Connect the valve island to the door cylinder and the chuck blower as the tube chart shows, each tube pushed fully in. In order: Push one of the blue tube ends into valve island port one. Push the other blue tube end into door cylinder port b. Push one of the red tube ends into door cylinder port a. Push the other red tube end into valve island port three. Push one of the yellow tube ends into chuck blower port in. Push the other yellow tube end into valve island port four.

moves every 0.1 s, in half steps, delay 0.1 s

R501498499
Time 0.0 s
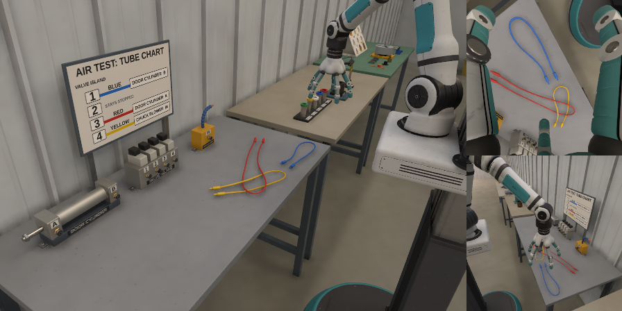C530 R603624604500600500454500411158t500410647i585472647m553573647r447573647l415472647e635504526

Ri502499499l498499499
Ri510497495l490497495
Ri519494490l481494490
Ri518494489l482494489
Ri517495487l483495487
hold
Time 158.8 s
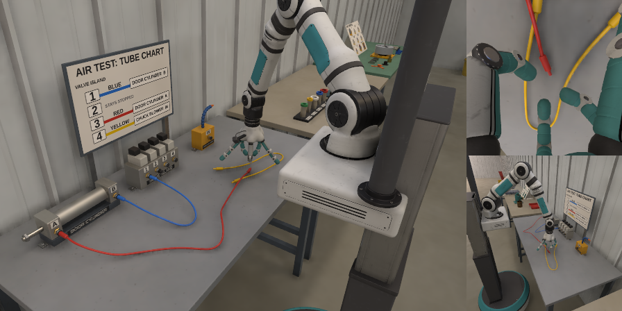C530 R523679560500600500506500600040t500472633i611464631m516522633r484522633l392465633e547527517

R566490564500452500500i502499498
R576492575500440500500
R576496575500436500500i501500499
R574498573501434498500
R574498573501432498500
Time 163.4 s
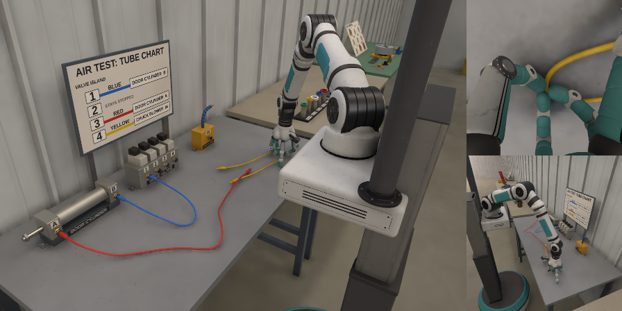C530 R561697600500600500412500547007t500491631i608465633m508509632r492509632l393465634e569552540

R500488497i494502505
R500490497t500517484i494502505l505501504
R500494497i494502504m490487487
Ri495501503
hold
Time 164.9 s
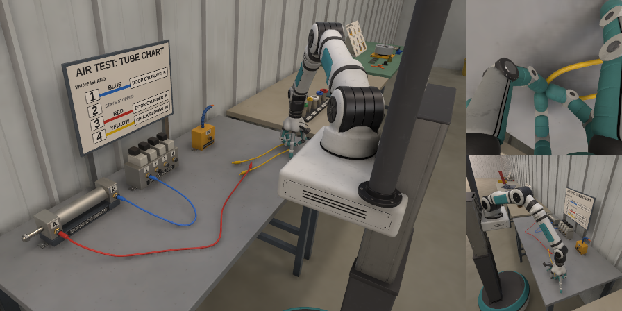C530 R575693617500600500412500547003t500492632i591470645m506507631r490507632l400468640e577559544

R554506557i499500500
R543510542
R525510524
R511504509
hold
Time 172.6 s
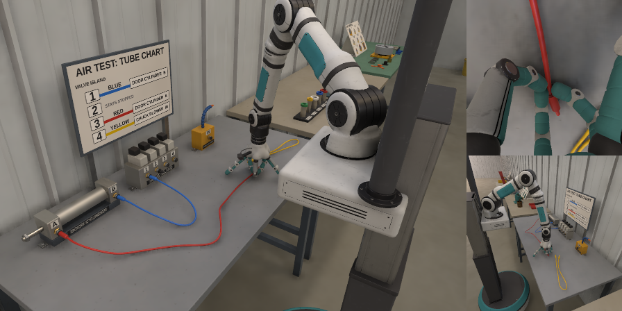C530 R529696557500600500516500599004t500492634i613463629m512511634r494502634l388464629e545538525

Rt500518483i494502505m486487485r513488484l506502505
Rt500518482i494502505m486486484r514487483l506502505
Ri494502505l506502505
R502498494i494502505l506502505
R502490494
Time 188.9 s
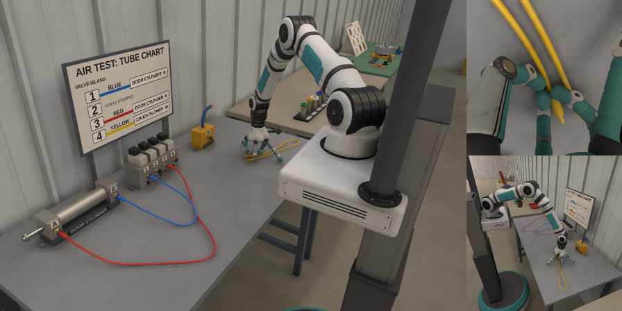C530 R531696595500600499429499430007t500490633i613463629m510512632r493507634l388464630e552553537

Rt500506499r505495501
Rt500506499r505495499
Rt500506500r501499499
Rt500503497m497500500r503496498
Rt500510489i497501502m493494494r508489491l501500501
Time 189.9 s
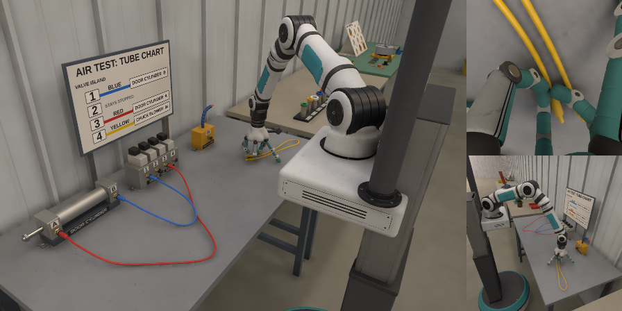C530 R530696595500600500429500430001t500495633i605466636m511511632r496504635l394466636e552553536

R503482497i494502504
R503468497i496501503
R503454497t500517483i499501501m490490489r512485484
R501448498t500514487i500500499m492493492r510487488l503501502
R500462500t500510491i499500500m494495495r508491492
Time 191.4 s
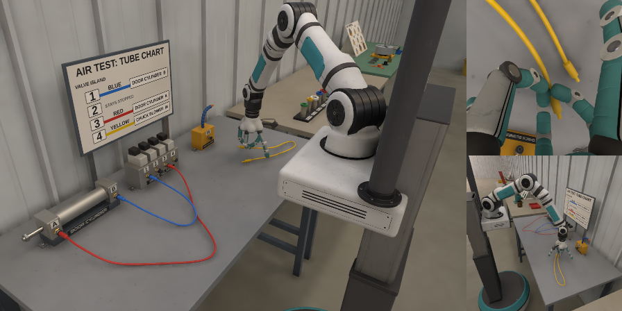C530 R522684591500600500409500459001t500495634i592470644m511511632r496504635l402468641e550543530

R452498517500564500500t500518482i497501501m489489488r513484483
R454498524500560500500t500519480m488488486r514483481
R459498523500546503500
R466498518500532503500
R481498510500518500500
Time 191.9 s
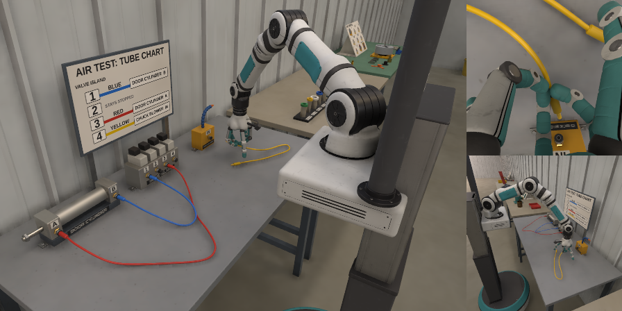C530 R510683596500600500400500509001t500495634i589471645m511510632r496504635l402468641e544548531

Rt500517483i499500501m490490489r513484484
Rt500514487i496501502m492493492r511487488l502501501
Rt500510491m494496495r508490492
Ri499500500
Rl502501501
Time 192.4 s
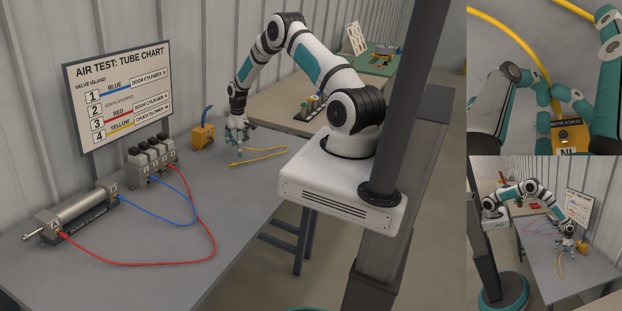C530 R508683597500600500401500514001t500495634i586472646m511510632r496504636l404469642e542550531

Ri502499499
R496500502l502501501
R479508509497504503500i502500499l502500501
R463516516495508506500
R458516522495510506500l502500501
R462512520496510505500
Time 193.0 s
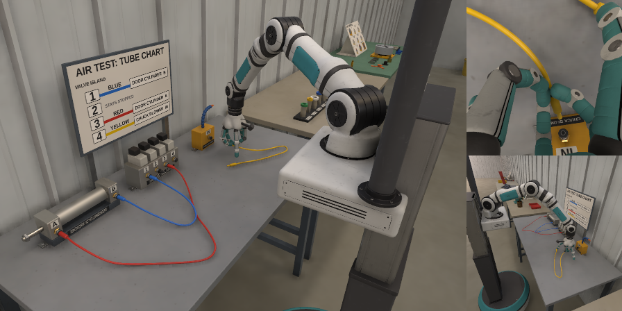C530 R504685599498600498401499517001t500495634i588471645m511510632r496504636l407470644e541555533

R469506515496508505500
R478502510
R489500507
hold
hold
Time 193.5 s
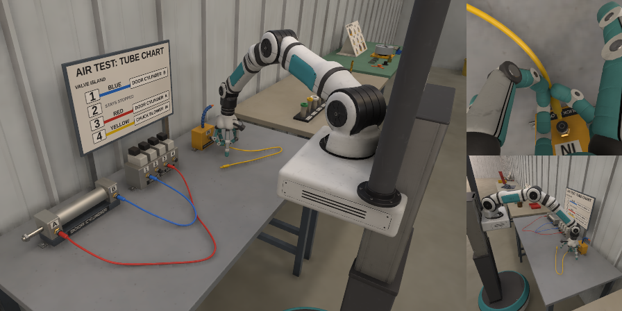C530 R496688603495600495403497522001t500495634i589471645m511510632r496504636l408470644e539564534

hold
hold
R501496498
R495490503497500497500
R489484507495500493500
R488490505
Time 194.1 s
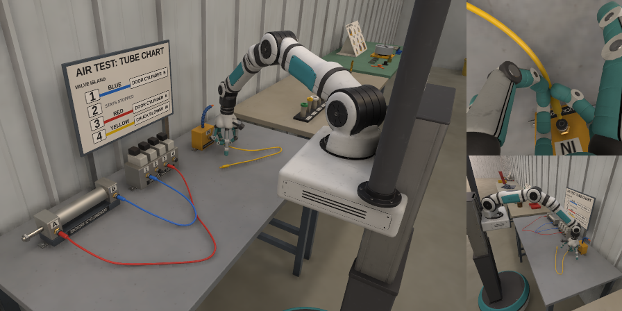C530 R495687603497600494403498522001t500495634i589471645m511510632r496504636l408470644e538565534

R492498504
R495504503
R495502503
R495502503
R495502503
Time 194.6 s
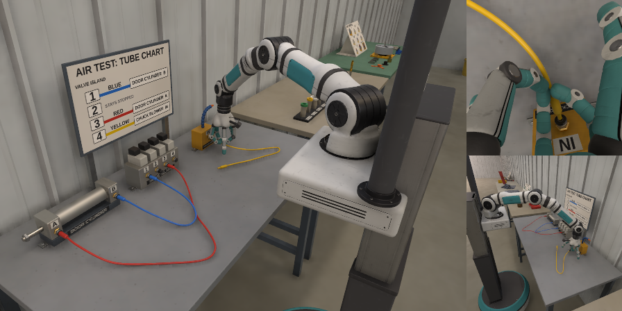C530 R493687605498600493403500522001t500495634i589471645m511510632r496504636l408470644e537569535

R496500502505500507500
R496494499510500516500
R494488500516500524500t500513488m492494493r509489489
R496486502521500534500t500515486m491493491r511487487
R498488499523500535500t500516484m492493492r511485485
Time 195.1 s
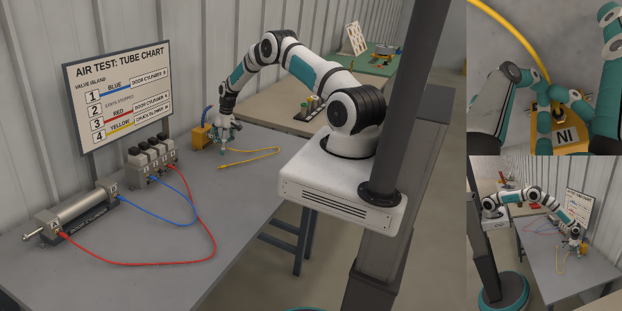C530 R491686606485599501403485521000t500495634i589471645m509508630r496504636l408470644e539564534

R503492500521502534500t500518482m492492491r512484483
R503494500514502520500t500519480m491492490r513483481
Rt500519479m490492490r513482480
hold
hold
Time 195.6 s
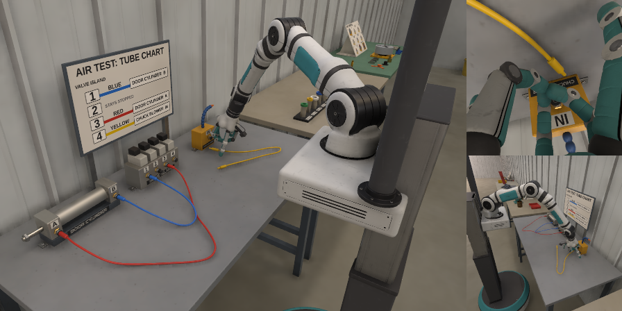C530 R491685607467593513408465519000t500496634i589471645m508504628r496505636l408470644e543554533

R509494492498488493500t500517482i498500501m493495494r512484483l502501501
R520490488495474485500t500508488i504498498m497500497r506492489l496499498
R527486489494460476500t500489496i515495491m504510502r494509498l488497493
R533486489495452469500t500480499i519494488m508515504r489517499l481494486
R535484490497448466500t500477502i517495489m509516506r488518500l485495488
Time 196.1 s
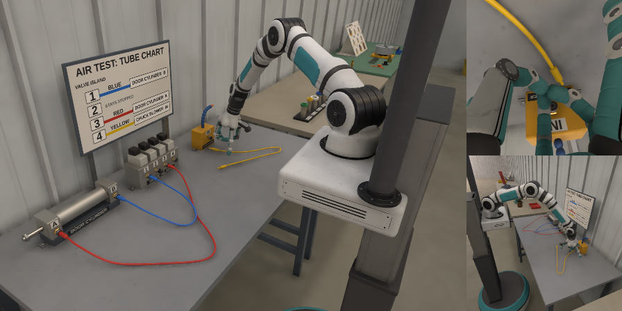C530 R495683605477597504403477499006t500490630i597468640m510509628r494508633l400468640e544555534

R533486492499450467500i511496491m505511503
R527494496501460474500i506498495r495506499l494498494
R521500500501472483500l494498495
R511502499501486490500
Rt500501500
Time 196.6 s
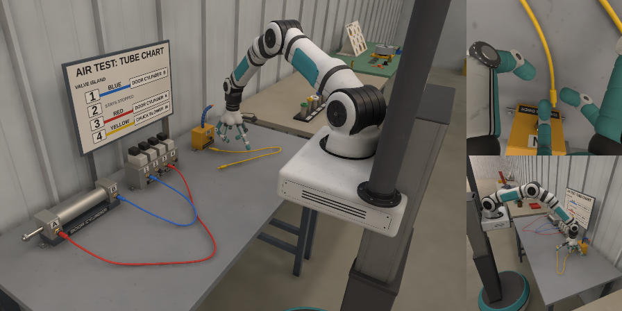C530 R503682604499600500407499464041t500471632i612463629m516522632r483524633l391465633e541556533

R501498498t500501500r500499500l496499496
Rt500501500
hold
Rl497499497
R501510496
R502534494500504500500
R502550494500508500500l498499498
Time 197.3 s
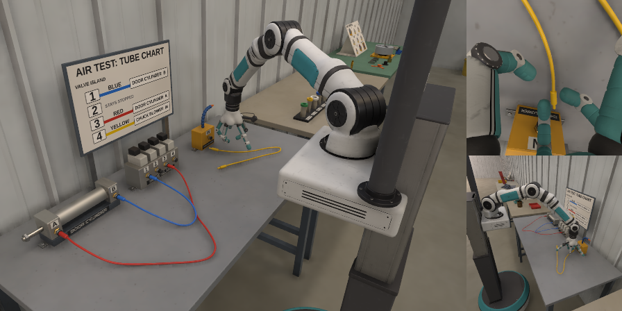C530 R503683604500600500407500464040t500472632i612463629m516523632r483523633l389464631e541557533

R503550497
R501540498
R503532497500502500500
R503520497
hold
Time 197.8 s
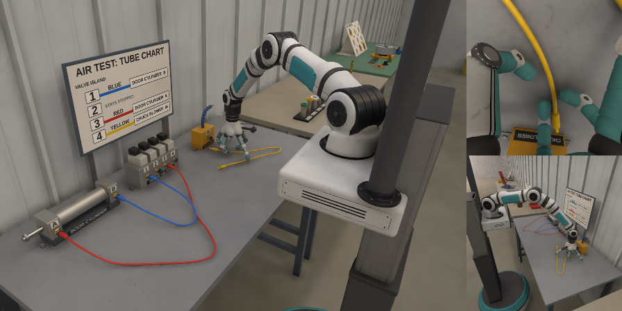C530 R504695603500600499405500467040t500472632i612463629m516523632r483523633l387463629e540566535

hold
R500498497
hold
R501500498
R501502498
R501502498t500504500m498498500r502497500
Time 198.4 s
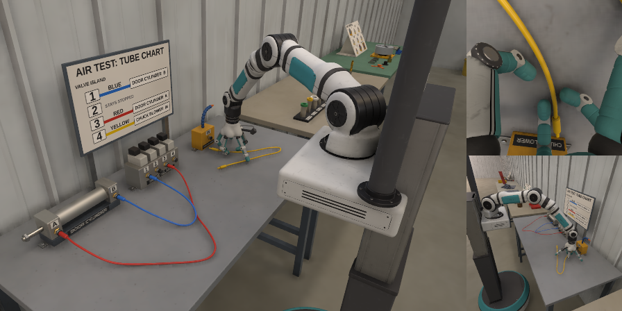C530 R504696603500600499405500468040t500472632i612463629m516523632r483523633l387463629e540567536

Rt500505500m497496500r503496500
Rt500505500
Rt500504500m497496500r503496500
Rt500504500m497496500r503496500
Rt500504500m497496500
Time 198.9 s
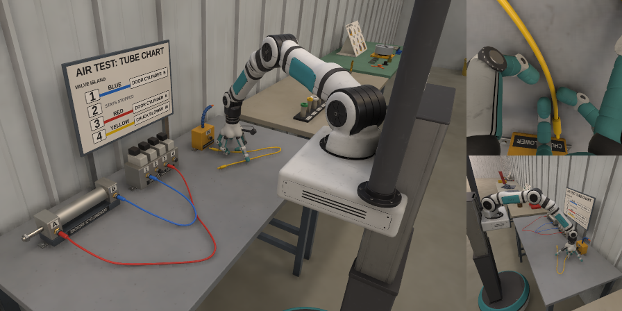C530 R503697603500600499405500468030t500478632i612463629m513519632r486519632l387463629e539567536

Rt500504500m497496500r503496500
Rt500504500m497496500
Rt500504500m497496500r503496500
Rt500504500m497496500
Rt500505500m497496500r503496500
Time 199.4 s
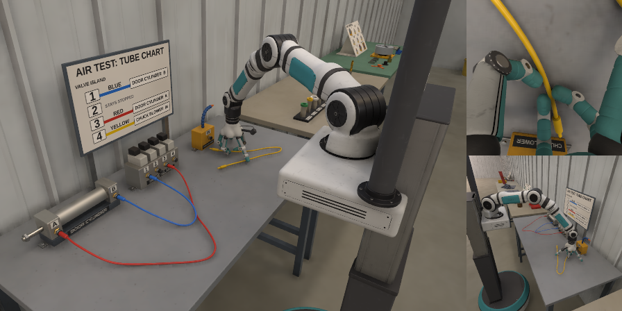C530 R503697603500600499405500468018t500484632i612463629m510513633r489514633l387463629e539567536

Rt500505500m496496500r504496500
Rt500505500m496496500r504496500
Rt500506500m496498499r502499499
Rt500504499m498500498
Rt500509493i498501502m493493493r507493493l502501502
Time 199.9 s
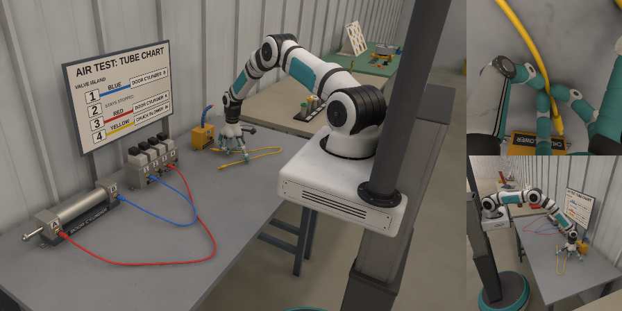C530 R503696603500600500405500468011t500489634i612463629m510511635r490512634l387463629e539567536

Rt500514486i494502505m489487487r511486487l504502504
Rt500518482i494502505m486483483r514483483l507502506
R501496498i494502505r513485485l507502506
R501490498t500514486i494502505m487485485r511491489l506502505
R501488498t500514486i494502505l506502505
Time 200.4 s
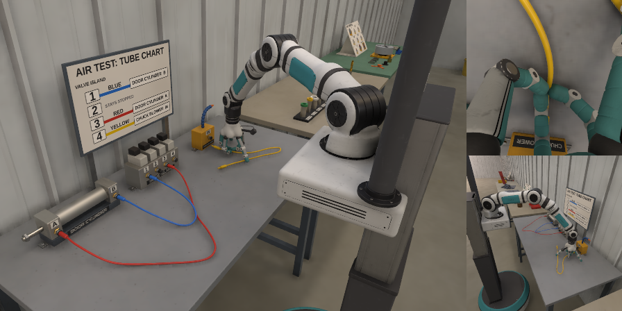C530 R504697604500600499405500468001t500495630i607465634m508509632r493503628l392465633e540567536

Ri494502504m487484485l506502505
Ri494502504l505502504
Ri493502504
Ri493502504r511493490
hold
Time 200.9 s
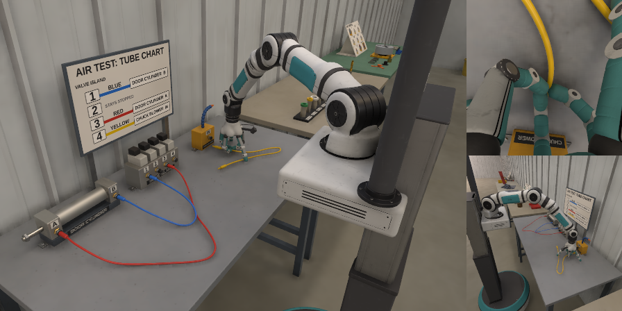C530 R504695604500600499405500468001t500495630i599468640m508509633r493502629l398467639e540566535

R507498498t500515486i493502504
R531494495502502501500
R558490494502504501500i494502503r511492489
R580494495500506500500t500515485i495500502
R586500494500506500500i496500502
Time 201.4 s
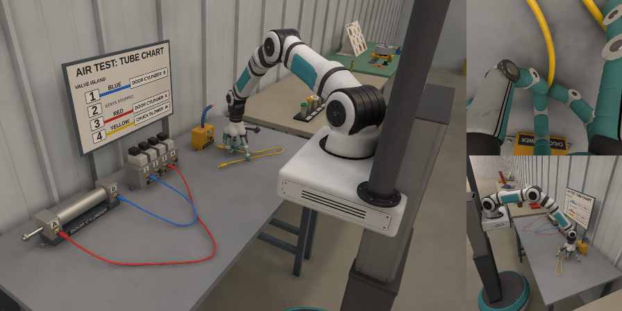C530 R509694603500600500405500469001t500495631i593471644m508509633r493502629l400468640e542562536

R575506495
R556508495502502501500i498500501
R531508495r512492489
R514508496
hold
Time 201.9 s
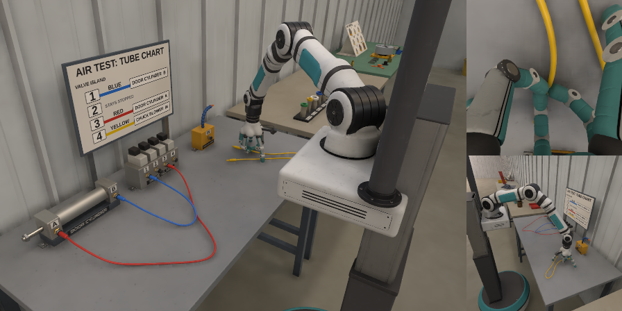C530 R526695603500600499404500473001t500495631i591476645m508509633r493502629l400468640e550558538

Rm486483484
Ri499497500r510491489l499499499
R503506497t500511489i503495498m489487487r508494492
Rt500505495i510493494m493492493r505498497l493497494
R501504498t500494501i514491491m499500499r499506502l489496491
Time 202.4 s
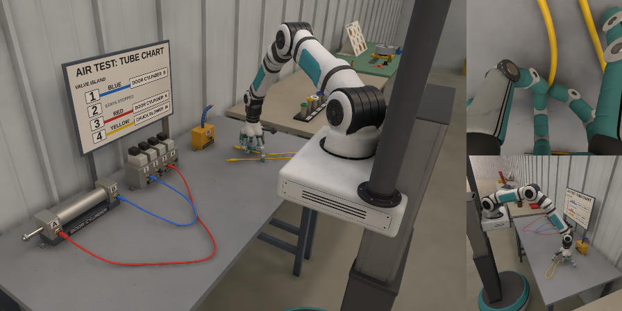C530 R526695603501600498404500473001t500495631i591477645m508509633r492502630l400468640e550558538

R501496498t500496501i517491488m497499499r500505503l488495490
R496480499t500493501i513492489m499502498r498509503l492497493
R487462500t500490501i509495492m501504498r498513503
R473446501t500487500i504498496m504507497r496517502l497499497
R459436502t500490500m506509500r495512501
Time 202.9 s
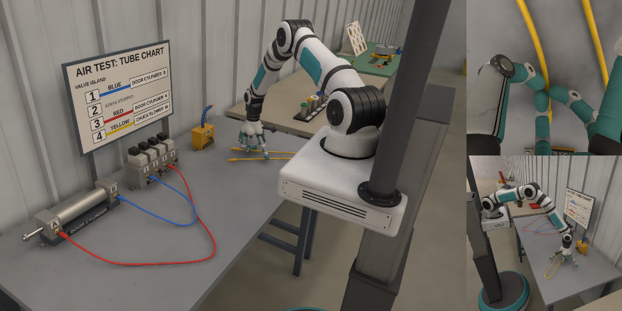C530 R525692603500600500404500472011t500486633i611464630m508511633r491510632l390464632e551555537

R449442504t500491500m507509501r494508500
R446456504m505507501r495504500
R463476503
R486490498
hold
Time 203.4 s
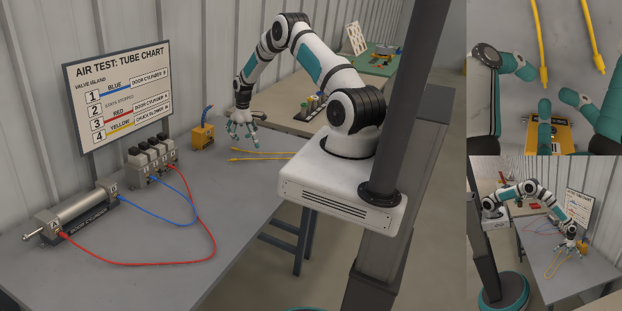C530 R513679604500600500404500472039t500473632i613464629m516522633r484523633l387463629e546551533

hold
hold
hold
R510524503500514500500
R518550510500524500500
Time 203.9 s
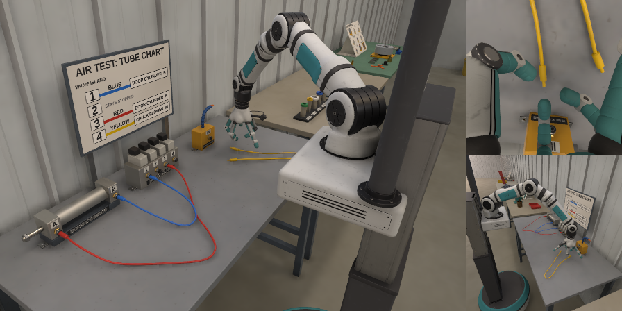C530 R513680604500600500404500473040t500472633i613464629m516523633r484523633l387463629e546551533

R518564510500524500500
R513560506500518500500
R507548501
R503532500503502500500
R501516498
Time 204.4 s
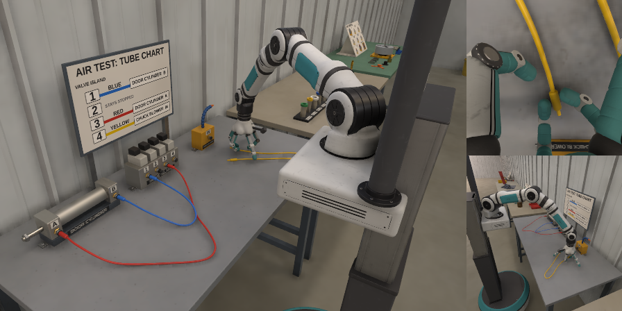C530 R516695606500600499401500489040t500472633i613464629m516523633r484523633l387463629e546562537

hold
hold
hold
R503500497
R503504497t500502500m499498500r501498500
Rt500505500m497496500r503495500
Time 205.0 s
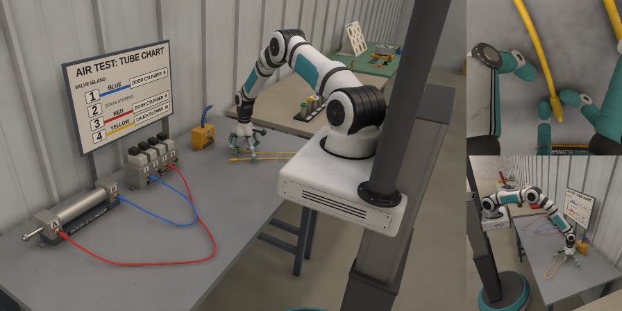C530 R517697606500600500401500489040t500472633i613464629m516523633r484523633l387463629e546564538

Rt500505500
Rt500504500m497496500r503496500
Rt500504500m497496500r503496500
Rt500504500m497496500r503496500
Rt500504500m497496500r503496500
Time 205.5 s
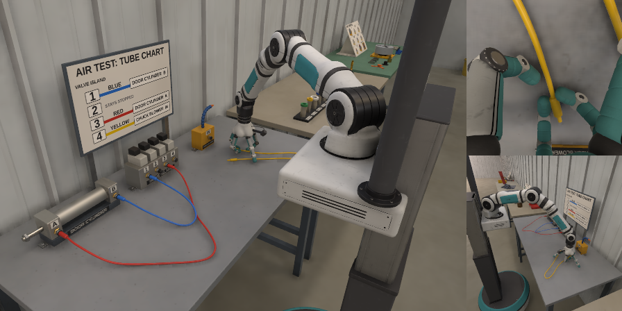C530 R517697606500600500401500489026t500479632i613464629m512517633r487517633l387463629e546564538

Rt500504500m497496500r503496500
Rt500504500m497496500r504496500
Rt500505500m496496500r504496500
Rt500505500m496496499r505496499
Rt500505500m495496499r505496499
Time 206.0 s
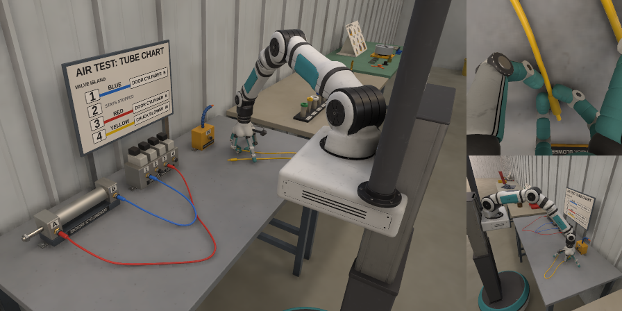C530 R516697606500600501401500489016t500486632i613464629m512513634r489512634l387463629e546564538

Rt500505500m495496499r506496499
Rt500505500m494496499r506496499
Rt500505500m494496499r506496499
Rt500506499m496500498r507496498
Rt500506499m496500498r508495499
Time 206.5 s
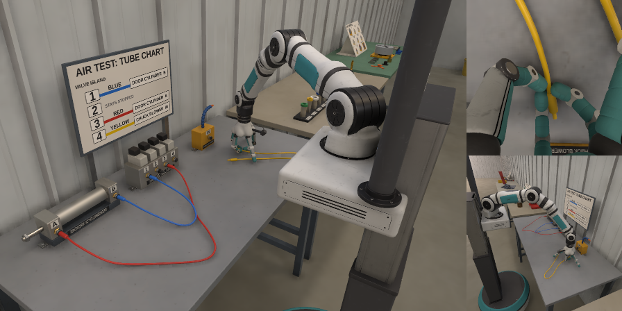C530 R516696606500600501401500489008t500492634i613464629m511510635r490508635l387463629e546564538

Rr508495500
R503504497t500500499r507496500
Rm497499498r507496499
Rt500505496i499500501m495496496r505498497
Rt500513489i497501503m490491490r509492490l504501504
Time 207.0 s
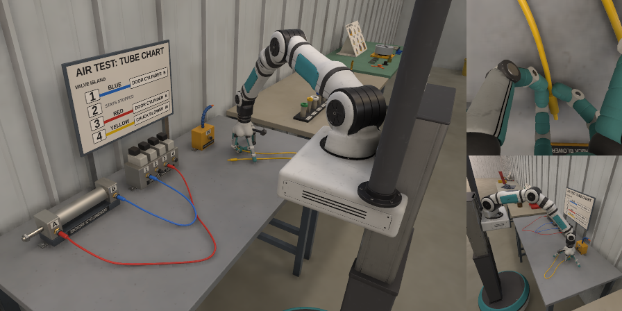C530 R516696607500600501401500489004t500493634i613464629m512512635r494503635l387463629e546564538

Rt500519483i494502505m486486485r513488484l506502505
Rt500520480i494502505m486484483r514486482l506502505
Rt500519481i494502505l506502505
R503498497i494502505l506502505
R503492497i494502505l506502505
